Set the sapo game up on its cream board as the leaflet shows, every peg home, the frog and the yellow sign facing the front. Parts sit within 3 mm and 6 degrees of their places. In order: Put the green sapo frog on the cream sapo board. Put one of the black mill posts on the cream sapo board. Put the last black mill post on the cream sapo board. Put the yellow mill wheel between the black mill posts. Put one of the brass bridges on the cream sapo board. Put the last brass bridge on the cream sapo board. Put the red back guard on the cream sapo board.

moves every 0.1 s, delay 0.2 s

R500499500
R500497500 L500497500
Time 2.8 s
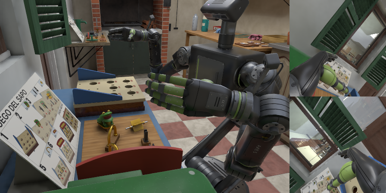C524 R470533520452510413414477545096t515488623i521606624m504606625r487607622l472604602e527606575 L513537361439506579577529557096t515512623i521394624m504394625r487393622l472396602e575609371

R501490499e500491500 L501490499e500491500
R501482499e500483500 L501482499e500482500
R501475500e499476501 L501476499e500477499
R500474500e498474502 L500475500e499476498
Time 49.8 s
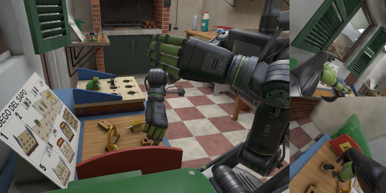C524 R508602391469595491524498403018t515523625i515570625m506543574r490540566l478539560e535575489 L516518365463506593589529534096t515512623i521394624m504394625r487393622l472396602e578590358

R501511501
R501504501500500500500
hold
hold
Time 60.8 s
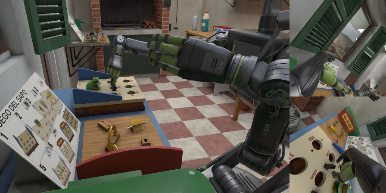C524 R458588512466594491519498402019t515523624i515571625m507543573r490540566l478540559e538558546 L515518365463506593589529534096t515512623i521394624m504394625r487393622l472396602e578590358

Rm500500501
hold
hold
Rt500496501i500505501m499500504r500500501
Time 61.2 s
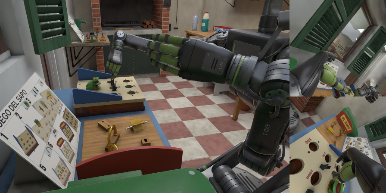C524 R458585512467594491519498402019t515523624i515571625m507543574r490540566l479539560e537557546 L515518365463506593589529534096t515512623i521394624m504394625r487393622l472396602e578590358

Rt500486502i500513502m499502519r500498512l500499504
Rt500475501i501526501m497522542r498512541l500501526
Rt500471499i503525499m497555546r496539553l497523546
Rt500477497i506521497m498554531r497565541l491558540
R501498500m500538509r499549518l492559519
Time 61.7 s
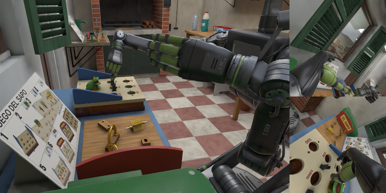C524 R458585512467594491519498402040t515511626i515585628m505545595r490538582l479537567e537557545 L515518365463506593589529534096t515512623i521394624m504394625r487393622l472396602e578590358

Rm501519499r501527501l496538499
Rr501512498l501515495
Rl501506497
R504494495500499499500t500516501i500488500m500487500r500492499l501485504
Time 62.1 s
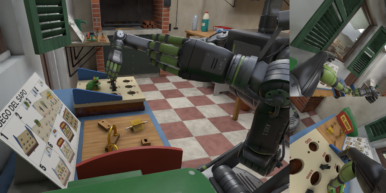C524 R458585512467594491519498402096t515488623i521604625m504601625r487598624l471595606e537557545 L515518365463506593589529534096t515512623i521394624m504394625r487393622l472396602e578590358

R508485486499497498500m500487500r500490499l500491504
R514482474499495496500t500515501i500488500m500487500r500490499l500490503
R520486462498494494500t500512500i500489500m500488500r500489500l500494501
R523493455498493492500t500506500i500489500m500488500r500488500
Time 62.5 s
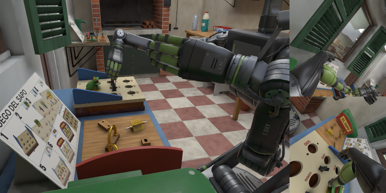C524 R459582509468594490521497402080t515500624i521594626m504596625r488596622l473589609e537556545 L515518366463506593589529534096t515512623i521394624m504394625r487393622l472396602e578590358

R524498453497491491500t500506500i500495500m500494500r500489500e494504485
R524501454497491491500t500504500i500496500m500495500r500495500
R525503454497492492500t500504500i500499500m500500501r500497500
R525507454497492492500i500497500m500497500
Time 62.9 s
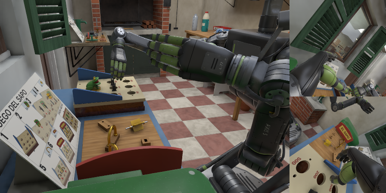C524 R469579491480597484531491405058t515510624i521582625m504583625r488584622l473583610e535558540 L515518365463506593589529534096t515512623i521394624m504394625r487393622l472396602e578590358

R524510454497492492500t500503500i500498500m500499500r500499500
R523513455497492492500t500499500i501500500m500499500
R523516456498492492500t500499500i501500500m500499500
R523520457498492492500t500499500i500501500
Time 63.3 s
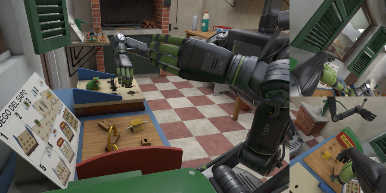C524 R480582470494598479541483410052t515514624i521580625m504581625r488581622l473583610e532562531 L515518365463506593589529534096t515512623i521394624m504394625r487393622l472396602e578590358

R521525460497493493500i499500500
R518530467497494494500
R514533475498495496500
R509531484499497497500e503510487
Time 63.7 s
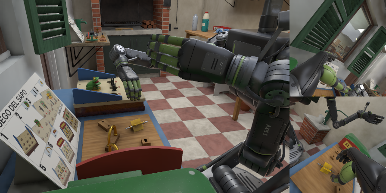C524 R490591451508597476549475416053t515513624i521581625m504580625r488581622l473583610e531569520 L515518365463506593589529534096t515512623i521394624m504394625r487393622l472396602e578590358

R505526492
R502517498
hold
R501500501
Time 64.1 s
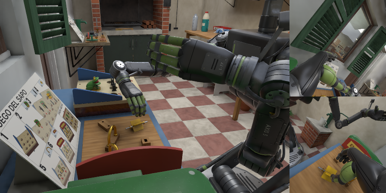C524 R494605443515596475551471419052t515513624i521581625m504580625r488581622l473583610e533574514 L515518365463506593589529534096t515512623i521394624m504394625r487393622l472396602e578590358

hold
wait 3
R500499502
hold
hold
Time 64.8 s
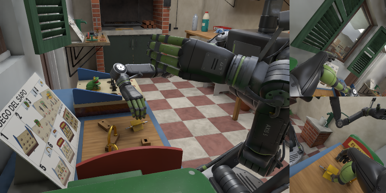C524 R494606443514596474551471419052t515513624i521581625m504580625r488581622l473583610e533575514 L516518365463506593589529534096t515512623i521394624m504394625r487393622l472396602e578590358

hold
R501512501500501500500
R502524501500502500500
R502525500
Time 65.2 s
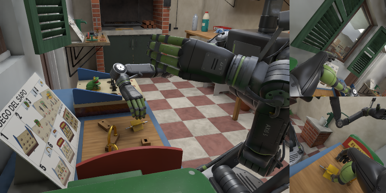C524 R494608443514596474551471419052t515513624i521581625m504580625r488581622l473583610e533575514 L516518365463506593589529534096t515512623i521394624m504394625r487393622l472396602e578590358

R501517500
R501509501
hold
hold
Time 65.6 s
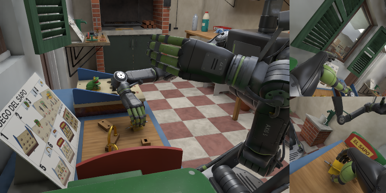C524 R494617443514596474550470418052t515513624i521581625m504580625r488581622l473583610e535578513 L515518365463506593589529534096t515512623i521394624m504394625r487393622l472396602e578590358

Rt500505500i500495500m500495500r500495500l500497500
hold
Rt500505500i500495500m500495500r500495500l500497500
Rt500504500i500495500m500495500r500495500l500497500
Rt500504500i500495500m500495500r500495500l500497500
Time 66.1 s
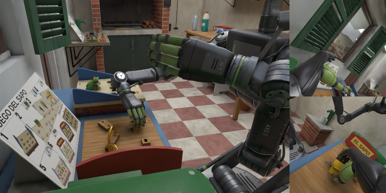C524 R494617443514596474550471418044t515517624i521576625m504576625r488577622l473581610e535578513 L516518365463506593589529534096t515512623i521394624m504394625r487393622l472396602e578590358

Rt500504500i501495500m500495500r500495500l500497500
Rt500504500i501495500m500495500r500495500l500497500
Rt500504500i500495500m500495500r500495500l500497500
Rt500504500i500495500m500495500r500495500l500497500
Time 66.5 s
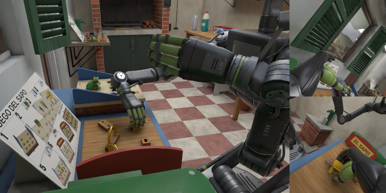C524 R494616443514596474550471418033t515522625i521570625m504569625r488570622l472577610e535578513 L516518365463506593589529534096t515512623i521394624m504394625r487393622l472396602e578590358

Rt500505500i500495500m500495500r500495500l500497500
Rt500505500i500495500m500495500r500495500l500496500
Rt500505500i500495500m500495500r500495500
Rt500501500i500499500m500495500r500499500l500496500
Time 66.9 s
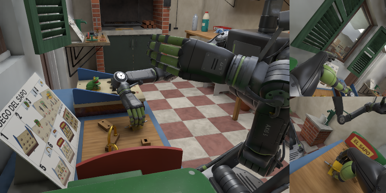C524 R494616443514596474550471418023t515526625i521565626m504563625r488565622l472573610e535578513 L516518365463506593589529534096t515512623i521394624m504394625r487393622l472396602e578590358

Rm500495500l500495500
Rm500495500l500495500
Rm500494500l500494500
Rm500494499l500494500
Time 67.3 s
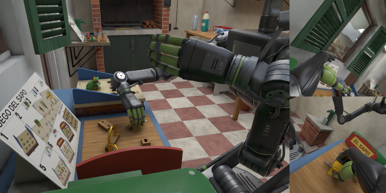C524 R494616443514596474550471418020t515526625i521564626m504558626r488564622l472568610e535578513 L516518365463506593589529534096t515512623i521394624m504394625r487393622l472396602e578590358

Rt500504499i500498499m500498499r500499500l500491500
Rt500509498i500496499r500498499l500492500
Rt500513497i500494498m500498498
Rt501513497i499493498m500496498r500498499
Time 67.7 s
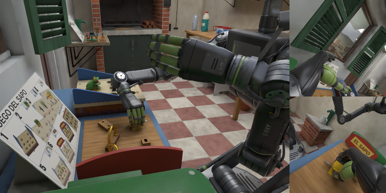C524 R494616443514596474550471418018t515527624i521563625m504556626r488563622l472558610e535578513 L515518365463506593589529534096t515512623i521394624m504394625r487393622l472396602e578590358

hold
hold
R501496500t500509498
R501493500
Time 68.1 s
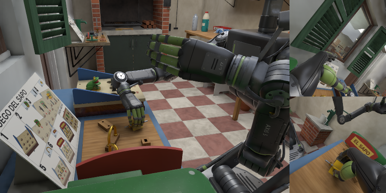C524 R494617443514596474550471418014t516530624i521563625m504556625r488562621l472556610e535578513 L516518365463506593589529534096t515512623i521394624m504394625r487393622l472396602e578590358

R501489501
R501485501
R500479501
R500477501
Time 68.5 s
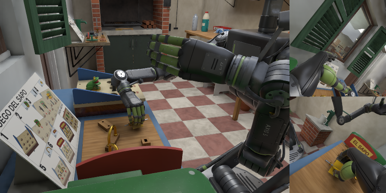C524 R494614443514596474550471418014t515530624i521563625m504556625r488562621l472556610e535578513 L515518365463506593589529534096t515512623i521394624m504394625r487393622l472396602e578590358

R501484500
hold
hold
hold
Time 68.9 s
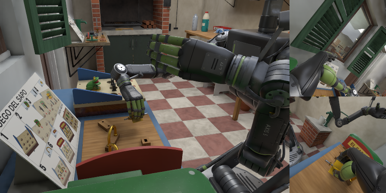C524 R494606443514596474550471418014t515530624i521563625m504556625r488562621l472556610e534576514 L516518365463506593589529534096t515512623i521394624m504394625r487393622l472396602e578590358

R500484502500501500500
R499468505500503500500
R494461513500508500500e498487519
R491463522500514500500
R488469528500518500500
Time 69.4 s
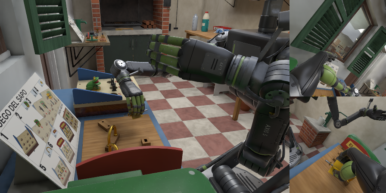C524 R494600444513596474548471417014t515530624i521563625m504556625r488562621l472556610e533574516 L515518365463506593589529534096t515512623i521394624m504394625r487393622l472396602e578590358

R488478528500519500500
R488484528500519500500
R488487528500519500500
R488489528500519500500
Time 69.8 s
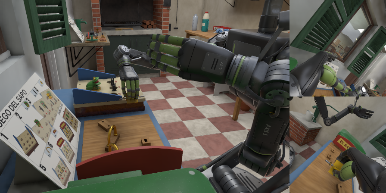C524 R489587454507596472527471408014t515530624i521563625m504556625r488562621l472556610e535571528 L516518365463506593589529534096t515512623i521394624m504394625r487393622l472396602e578590358

R488490528500519501500
R488491528501519501500
R488492528501519500500
R488493527500519500500
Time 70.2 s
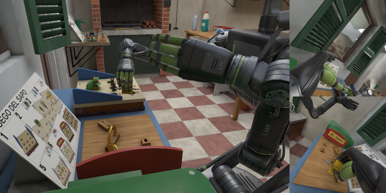C524 R483583466498596471499471404014t515530624i521563625m504556625r488562621l472556610e540571540 L515518365463506593589529534096t515512623i521394624m504394625r487393622l472396602e578590358

R488495527500519500500
R488495527501519501500
R488495527501519501500
R487496527500519500500
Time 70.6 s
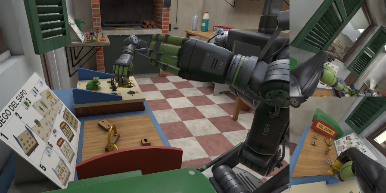C524 R476580480490596473469471410014t515530624i521563625m504556625r488562621l472556610e546570551 L515518365463506593589529534096t515512623i521394624m504394625r487393622l472396602e578590358

R488497527500519500500
R488498527501519500500
R488498527501519501500
R487499527501519501500
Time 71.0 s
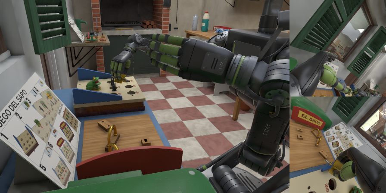C524 R471579490483596477447471420014t515530624i521563625m504556625r488562621l472556610e550568556 L515518365463506593589529534096t515512623i521394624m504394625r487393622l472396602e578590358

R488500527501519500500
R488501526501519500500
R488503526501519501500
R488506526500519501500
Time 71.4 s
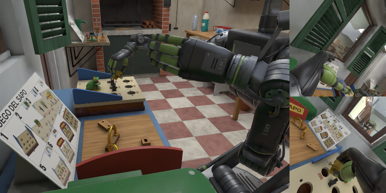C524 R465579502478596483427472438014t515530624i521563625m504556625r488562621l472556610e554567561 L515518365463506593589529534096t515512623i521394624m504394625r487393622l472396602e578590358

R488509526500519500500
R489512523501516500500
R491516518501513500500
R495516511501509501500
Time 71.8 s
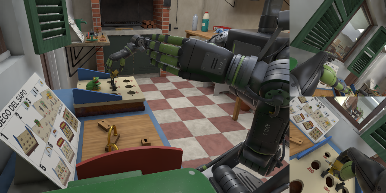C524 R458583515474596490411472464014t515530624i521563625m504556625r488562621l472556610e556567563 L515518366463506593589529534096t515512623i521394624m504394625r487393622l472396602e578590358

R498514506501505501500e503502501
R500508502
hold
hold
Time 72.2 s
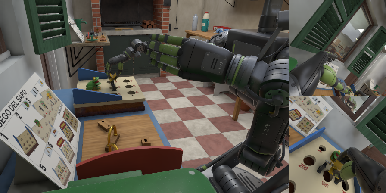C524 R456589520472596494408472474014t515530624i521563625m504556625r488562621l472556610e557569563 L515518366463506593589529534096t515512623i521394624m504394625r487393622l472396602e578590358

hold
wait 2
R502497498
hold
hold
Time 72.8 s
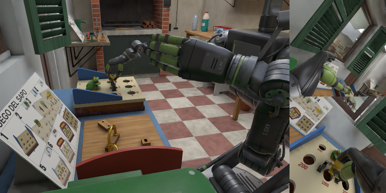C524 R456590520472596494408472474014t515530624i521563625m504556625r488562621l472556610e558568563 L515518366463506593589529534096t515512623i521394624m504394625r487393622l472396602e578590358

hold
R501503500
R500507499
R500509499500499500500
R501508500
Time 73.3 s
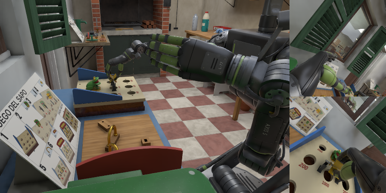C524 R456590520472596494408472474014t515530624i521563625m504556625r488562621l472556610e558569563 L515518365463506593589529534096t515512623i521394624m504394625r487393622l472396602e578590358

R502508500
R501507500
hold
R501500500
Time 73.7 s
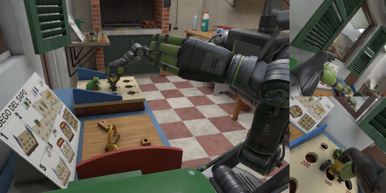C524 R456595519472596494408472473014t515530624i521563625m504556625r488562621l472556610e558570563 L515518366463506593589529534096t515512623i521394624m504394625r487393622l472396602e578590358

hold
Rt499509498i501494499
R501499499t499507499i500496499
Rt500502500i500498500m500499500
Rt500499500i499501500m500501500r500501500l500501500
Rt500497500i500503500m500503500r500504500l500504500
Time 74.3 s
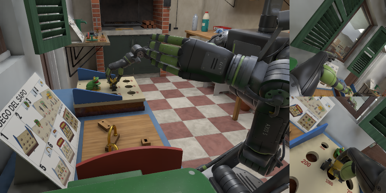C524 R456596519472596494408472473015t515530624i521563625m504556625r488562621l472556610e558571563 L515518365463506593589529534096t515512623i521394624m504394625r487393622l472396602e578590358

Rt500496500i500505500m500505500r500505500l500506500
Rt500483500i500516500m500519500r500514500l501522500
Rt500483500i500517500m500523500r500512501l500521500
Rt500489500i500512500r500512500l500516500
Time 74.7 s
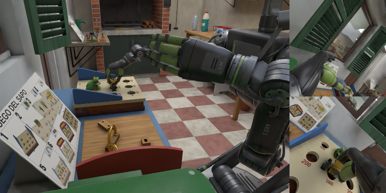C524 R456596519472596494408472473021t515526624i521566625m504558625r488565621l472559610e558571563 L515518365463506593589529534096t515512623i521394624m504394625r487393622l472396602e578590358

Ri500504500r500508500l500510499
Rr500505500
hold
hold
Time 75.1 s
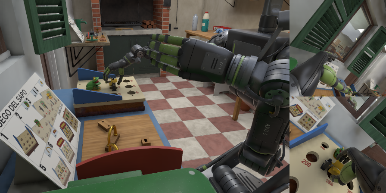C524 R456596519472596494408472473054t515512624i521581625m504581626r487580622l472580610e558571563 L515518365463506593589529534096t515512623i521394624m504394625r487393622l472396602e578590358

R501497500
R501491500
R501484500
R501479500
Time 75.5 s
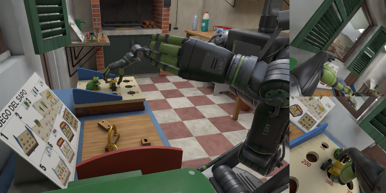C524 R456595519472596494408472473054t515512624i521581626m504581626r487582622l472584609e558571563 L515518366463506593589529534096t515512623i521394624m504394625r487393622l472396602e578590358

R501476498t500507500i500494500m500494500r500494500l500494500
R502477489500502500500t500513500i500488500m500488500r500488500l500488500
R504480477500503501500i500488500m500488500r500488500l500488500
R506485464500504501500t500502500i500499500m500499500r500494500l500494500
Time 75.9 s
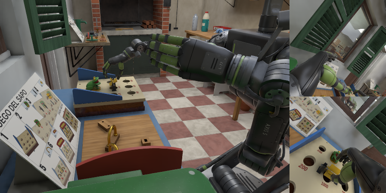C524 R456587519472596494408472474049t515515624i521578626m504578626r487579622l472581609e557568563 L515518366463506593589529534096t515512623i521394624m504394625r487393622l472396602e578590358

R507490454499506501500t501506499i500497499m501498499r500496500l501496500
R507494449499507501500t500499500i500498500
R507498448500507501500t501505499i500494499m500496499
R508499448500507501500t501507498i500494499m500496499
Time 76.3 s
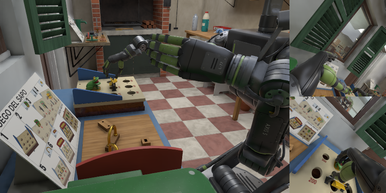C524 R458581502471595495406470481032t515524624i521571625m504571625r487569622l472571609e551570557 L515518365463506593589529534096t515512623i521394624m504394625r487393622l472396602e578590358

R508501449500506501500t500501500i501500500m500501500
R508502449500506501500t500503500i500499500m500501500
R508503449500507501500t499497501i500502501m500501501e483505459
R508504449500507501500t500503500i500498500m500499501
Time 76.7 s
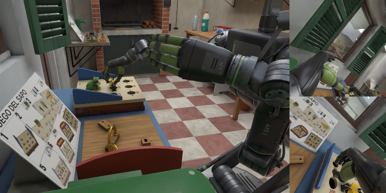C524 R461582480469595497405469491024t516528623i521566625m504569624r487568622l473570609e543575542 L515518365463506593589529534096t515512623i521394624m504394625r487393622l472396602e578590358

R507505450500506501500t500499500i500501500m500501500
R507505450499506501500t500505499i500497499m500499499
R508506450499506501500t500498501i500501500m500498500
R508507450500507501500
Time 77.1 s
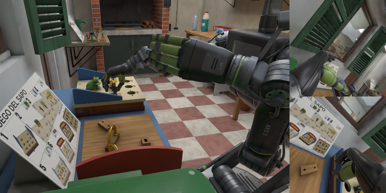C524 R463584458468595500405468500024t515528624i521566625m504569625r487568622l473570609e536577523 L515518365463506593589529534096t515512623i521394624m504394625r487393622l472396602e578590358

R508508450500507501500i500502501m500499501e498496451
R508509451499506501500e501495452
R507509453499506501500t500499500e504493452
R507511456500506501500e505490455
